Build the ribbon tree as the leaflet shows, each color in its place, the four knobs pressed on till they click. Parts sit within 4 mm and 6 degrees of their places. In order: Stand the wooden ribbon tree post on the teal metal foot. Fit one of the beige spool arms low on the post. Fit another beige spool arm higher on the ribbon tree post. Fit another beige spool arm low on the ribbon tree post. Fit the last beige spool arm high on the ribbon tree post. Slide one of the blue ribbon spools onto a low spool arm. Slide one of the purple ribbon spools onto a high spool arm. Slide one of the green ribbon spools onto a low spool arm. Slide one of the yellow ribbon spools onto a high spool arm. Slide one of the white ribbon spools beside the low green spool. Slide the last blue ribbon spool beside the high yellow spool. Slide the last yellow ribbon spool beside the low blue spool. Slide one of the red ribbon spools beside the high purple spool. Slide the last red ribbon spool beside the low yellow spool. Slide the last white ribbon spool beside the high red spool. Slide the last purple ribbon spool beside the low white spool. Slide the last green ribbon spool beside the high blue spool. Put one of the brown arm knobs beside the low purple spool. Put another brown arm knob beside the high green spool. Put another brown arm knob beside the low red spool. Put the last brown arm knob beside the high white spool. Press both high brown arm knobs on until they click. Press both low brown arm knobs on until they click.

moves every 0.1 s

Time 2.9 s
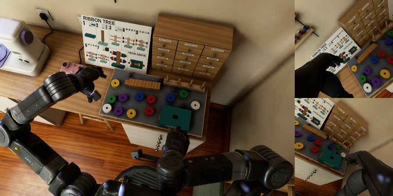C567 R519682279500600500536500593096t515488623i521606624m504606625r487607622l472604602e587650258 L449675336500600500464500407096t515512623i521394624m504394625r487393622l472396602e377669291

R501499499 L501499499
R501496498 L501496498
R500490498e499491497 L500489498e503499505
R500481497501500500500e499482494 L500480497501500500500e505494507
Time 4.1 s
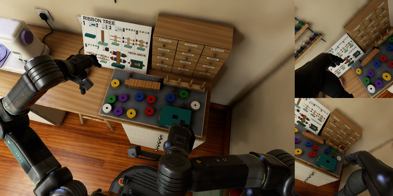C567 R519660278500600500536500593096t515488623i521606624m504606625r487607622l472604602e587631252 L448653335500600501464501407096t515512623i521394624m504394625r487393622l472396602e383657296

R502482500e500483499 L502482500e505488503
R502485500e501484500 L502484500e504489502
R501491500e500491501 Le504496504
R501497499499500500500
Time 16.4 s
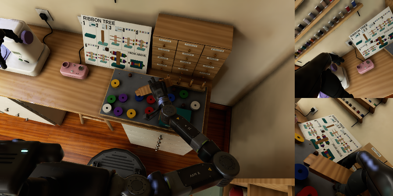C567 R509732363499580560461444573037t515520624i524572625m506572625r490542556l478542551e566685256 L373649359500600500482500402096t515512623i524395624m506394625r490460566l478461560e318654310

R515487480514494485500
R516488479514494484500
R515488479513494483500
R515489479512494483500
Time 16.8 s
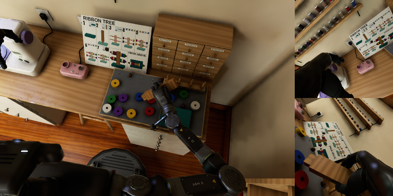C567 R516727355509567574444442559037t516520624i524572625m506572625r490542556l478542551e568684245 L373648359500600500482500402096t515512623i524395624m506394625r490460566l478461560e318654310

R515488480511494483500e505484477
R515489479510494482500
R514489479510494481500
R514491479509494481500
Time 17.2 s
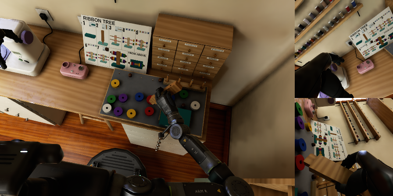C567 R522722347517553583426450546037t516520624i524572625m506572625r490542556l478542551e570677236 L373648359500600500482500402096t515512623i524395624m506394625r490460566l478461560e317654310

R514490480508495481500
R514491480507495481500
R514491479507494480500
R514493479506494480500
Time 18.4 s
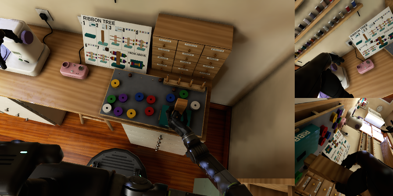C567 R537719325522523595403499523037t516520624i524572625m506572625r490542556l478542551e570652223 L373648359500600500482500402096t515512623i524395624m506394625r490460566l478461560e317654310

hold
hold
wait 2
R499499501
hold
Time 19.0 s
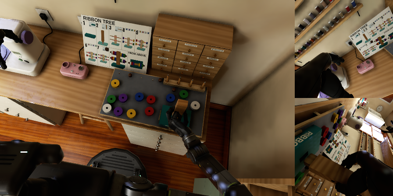C567 R537720325523523595403499523037t516520624i524572625m506572625r490542556l478542551e570652223 L373648359500600500482500402096t515512623i524395624m506394625r490460566l478461560e317654310

hold
R500499501
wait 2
R499500500
R499502500499500499500
R499504500
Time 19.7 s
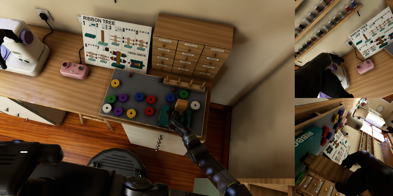C567 R537721325523523595403500523037t516520624i524572625m506572625r490542556l478542551e570653223 L373648359500600500482500402096t515512623i524395624m506394625r490460566l478461560e317654310

R499504500499501499500
R499505500499501499500
R499505500
R499506500
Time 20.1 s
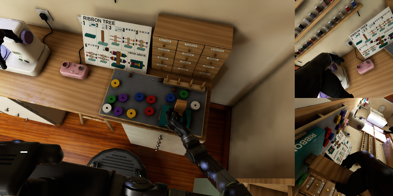C567 R537723325524524594403501524037t516520624i524572625m506572625r490542556l478542551e571654223 L373648359500600500482500402096t515512623i524395624m506394625r490460566l478461560e317654310

R499506500
R500506500
R500505500
R500505500
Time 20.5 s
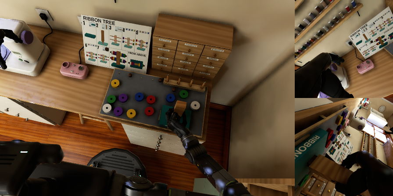C567 R537725325524524594403501524037t516520624i524572625m506572625r490542556l478542551e571656224 L373648359500600500482500402096t515512623i524395624m506394625r490460566l478461560e317654310

R499505500
R500505500
R500504500
R500504500
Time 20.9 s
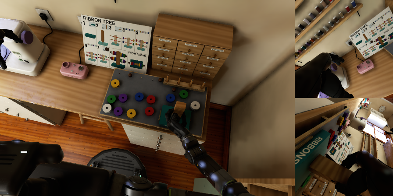C567 R537728325524524594403501524037t516520624i524572625m506572625r490542556l478542551e571658225 L373648359500600500482500402096t515512623i524395624m506394625r490460566l478461560e317654310

Rt504545481i497476493m499478492r500501500
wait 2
Rt502524494i499488498m500489497
Rt501500500i501500500m500499500r500499500
Rt500499500i500501500m500501500
R500500501t500499500i500501500m500501500
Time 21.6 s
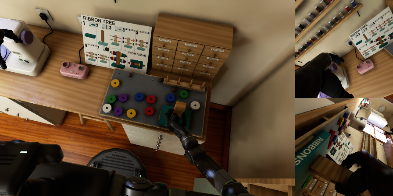C567 R536728325524524594403501524041t516518625i524574626m506574626r490542556l478542551e571658225 L373648359500600500482500402096t515512623i524395624m506394625r490460566l478461560e317654310

Rt500499500i500502500m500502500
Rt500498500i500502500m500502500
Rt500492499i500509499m500509499r500500503l500499503
Rt500493500i500508500r500499504
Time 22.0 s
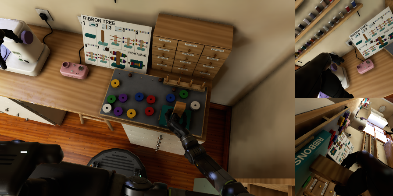C567 R537728325524524594403501524052t516513624i524580625m506580625r490542558l478541552e571659225 L373648359500600500482500402096t515512623i524395624m506394625r490460566l478461560e317654310

Rt500496500i500505500m500505500r500497505l501498506
Rr500499506l500499504
R498498496l500500503
R496496487t499501500r500501503l500500502
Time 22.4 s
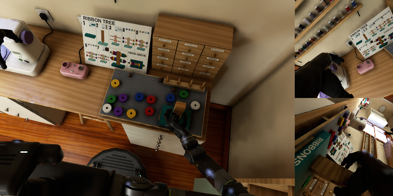C567 R536728325524524594403501524057t516511624i524583625m506582625r490540564l478540557e571658225 L373648359500600500482500402096t515512623i524395624m506394625r490460566l478461560e317654310

R495495481r500500502
R495494481
R496496487r500500501l501500501
R498498493
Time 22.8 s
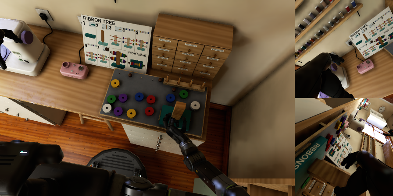C567 R535726318524524594403501524056t515511624i524583625m506582625r490540566l479540558e570653223 L373648359500600500482500402096t515512623i524395624m506394625r490460566l478461560e317654310

hold
Rl500499501
hold
R500498499t500503500i499497500m500497500
R503492491500501500500t500508500i499492500m500491500
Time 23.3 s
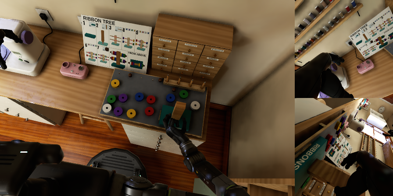C567 R535726317524524594403501524053t515512624i524581625m506581625r490540566l478539560e570652223 L373648359500600500482500402096t515512623i524395624m506394625r490460566l478461560e317654310

R507485482500502501500t500512500i500488500m500488500
R514478479502508504500t500511500i500488500m500488500e493470488
R519474482504513507500t500510500i500495500m500495500e492472487
R524472488505517509500t500503500i500495500m500495500e491479488
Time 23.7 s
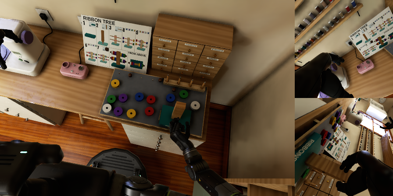C567 R541718310533523591407494535029t515525624i524569626m506569626r490540566l478539560e568642219 L373648359500600500482500402096t515512623i524395624m506394625r490460566l478461560e317654310

R526473493505518510500t500503500
R525475498505518512500t500503499i500496499m500496499
R525477501505518512500t501514496i499492498m500492497r500500498l501501498
R524480505504517513500t500503499i500498499m500498499r500500501l501500500
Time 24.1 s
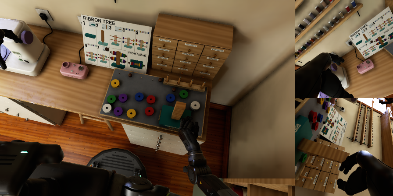C567 R551708309550524583420478555014t515533623i523563624m506562624r490540565l479539559e565636216 L373648359500600500482500402096t515512623i524395624m506394625r490460566l478461560e318654310

R524482508504516513500t501507498i500496499m500497499r500500498l500500499
R522484510503516514500t500493502i501504501m500504502r500500501l500500501
R521486512503516515500i500503501
R520489515503515516500l500500501
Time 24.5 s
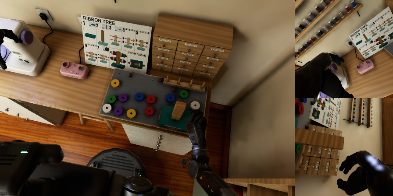C567 R560703312561532572439462569021t515529624i524565625m506565625r490540566l479539559e564635213 L373648359500600500482500402096t515512623i524395624m506394625r490460566l478461560e318654310

R519490517503515516500
R518492519502514516500m500501500
R517494521501514516500
R515496523501514516500
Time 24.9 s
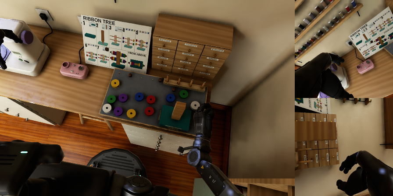C567 R568701319566544561462449577023t515527624i523565625m506566625r490540566l478539560e566639214 L373648359500600500482500402096t515512623i524395624m506394625r490460566l478461560e318654310

R514498524500514517500
R513500525500513517500
R513501526499513517500
R512503527499513517500
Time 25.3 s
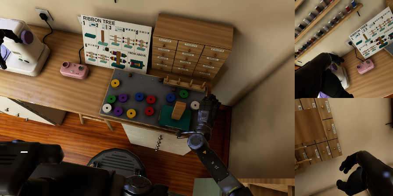C567 R573702328564559549489444582023t515527624i523565625m506566625r490540566l478539560e569647218 L373648359500600500482500402096t515512623i524395624m506394625r490460566l478461560e318654310

R510505527499513517500
R509506528498512518500
R508508529498512518500
R508509530497512518500
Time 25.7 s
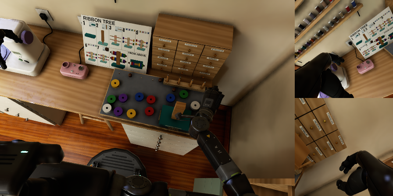C567 R576705339555574538516446583023t515527624i523565625m506566625r490540566l478539560e571659226 L373648359500600500482500402096t515512623i524395624m506394625r490460566l478461560e318654310

R507511530497512517500
R505512531496512517500
R504514531496512517500
R503515531495512517500
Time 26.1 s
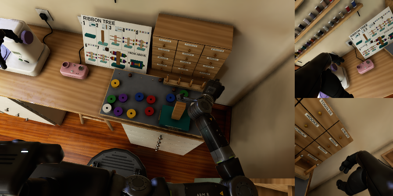C567 R578711350541587526540457581023t515527624i523565625m506566625r490540566l478539560e571674240 L373648359500600500482500402096t515512623i524395624m506394625r490460566l478461560e318654310

R503515530495512517500
R502516530495512517500
R502518530494512517500
R502519529494512516500
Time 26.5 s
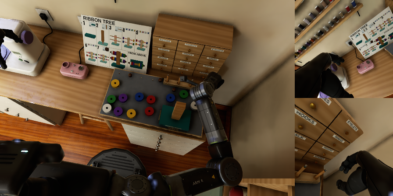C567 R578718361523597513561476576023t515527624i523565625m506566625r490540566l478539560e567684256 L373648359500600500482500402096t515512623i524395624m506394625r490460566l478461560e318654310

R501520527493512516500
R500520522494511515500
R500518518494510513500
R500516512495508510500
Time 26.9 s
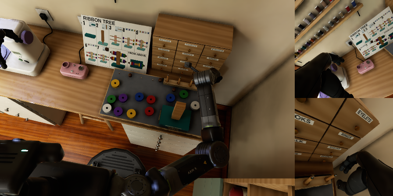C567 R578726370505600503574495567023t515527624i523565625m506566625r490540566l478539560e560688271 L373649360500600500482500402096t515512623i524395624m506394625r490460566l478461560e318654310

R500513508496505507500
R500508503498503504500
R500502500
hold
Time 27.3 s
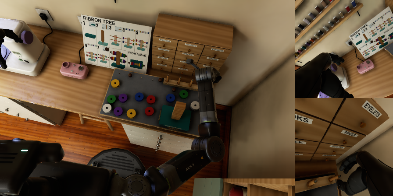C567 R578729371499600500577501564023t515527624i523565625m506566625r490540566l478539560e557689276 L373649360500600500482500402096t515512623i524395624m506394625r490460566l478461560e318654310

hold
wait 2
R500499498
hold
hold
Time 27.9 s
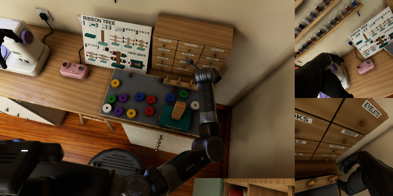C567 R578730371500600500577500564023t515527624i523565625m506566625r490540566l478539560e557689276 L373649360500600500482500402096t515512623i524395624m506394625r490460566l478461560e318654310

hold
R499510499
R499521499e499505498
R499528499
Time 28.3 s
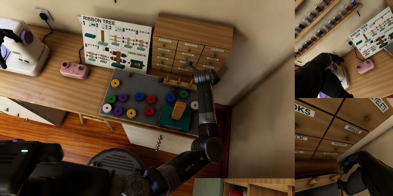C567 R578735371500600500576501564023t515527624i523565625m506566625r490540566l478539560e557690275 L373649360500600500482500402096t515512623i524395624m506394625r490460566l478461560e318654310

R500525499
R500523499
R499520499
R500513499
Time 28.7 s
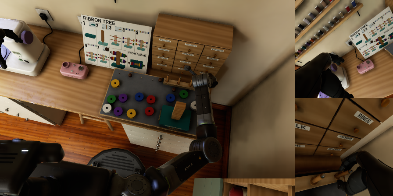C567 R578744371499600500576501564023t515527624i523565625m506566625r490540566l478539560e555693275 L373649360500600500482500402096t515512623i524395624m506394625r490460566l478461560e318654310

hold
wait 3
Rt500502500i500498500m500497500
Rt500505500i500496500m500495500
Rm500495500
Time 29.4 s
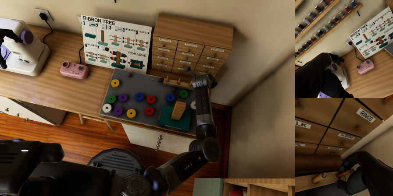C567 R578744371500600500577500564019t515529624i523564625m506564626r490540566l478539560e555694275 L373649360500600500482500402096t515512623i524395624m506394625r490460566l478461560e318654310

Rt500504500i500496500m500495500
Rt500504500i500496500m500495500
Ri500496500m500495500
Rt500504500i500496500m500494500
